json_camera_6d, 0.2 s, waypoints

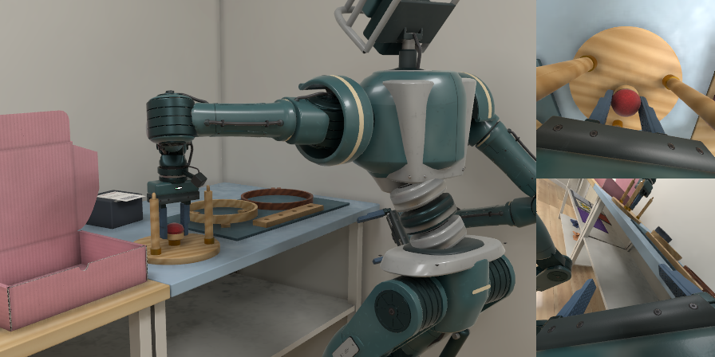R 268 162 1739, -96 23 -18, -28 -86 42, 110. L -217 122 1518, -1 98 19, -79 10 -60, 44. Base. Camera 1240, 0 -98 -18
{"right": {"position": [0.268, 0.162, 1.739], "rotation": [0.056, -0.454, -0.889, -0.284, -0.861, 0.422], "gripper": 0.110}, "left": {"position": [-0.217, 0.122, 1.518], "rotation": [0.610, 0.154, -0.778, -0.793, 0.105, -0.601], "gripper": 0.044}, "base": [0.000, 0.000, 0.000]}

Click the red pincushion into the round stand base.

{"right": {"position": [0.267, 0.162, 1.739], "rotation": [0.055, -0.455, -0.889, -0.285, -0.860, 0.423], "gripper": 0.110}, "left": {"position": [-0.216, 0.135, 1.520], "rotation": [0.610, 0.148, -0.779, -0.793, 0.109, -0.600], "gripper": 0.034}, "base": [0.000, 0.000, 0.000]}
